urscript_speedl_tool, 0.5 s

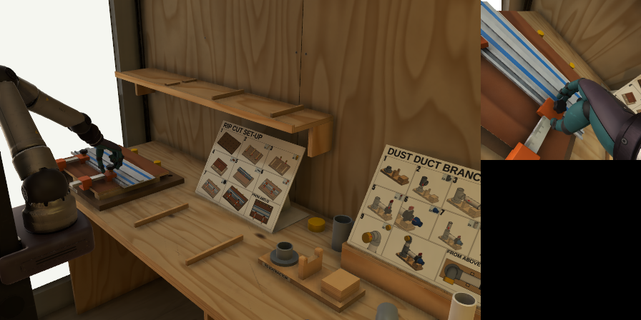R -508 713 1709, -1 100 -2, 64 2 77, 44, tips 15 17 124, 23 76 126, 6 76 125, -9 41 66, -21 39 60. Base. Camera 811, 0 37 93, 100 1 0

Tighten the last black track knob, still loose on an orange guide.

speedl(in_tool([-0.002, 0.001, -0.001, 0.00, 0.00, -0.99]), a=5)
rq_move(138)
set_thumb([0.000, 0.000, 0.000])
set_index([0.000, 0.000, 0.000])
set_middle([0.000, 0.000, 0.000])
set_ring([0.000, 0.000, 0.000])
set_little([0.000, 0.000, 0.000])
set_base([0.000, 0.000, 0.000])
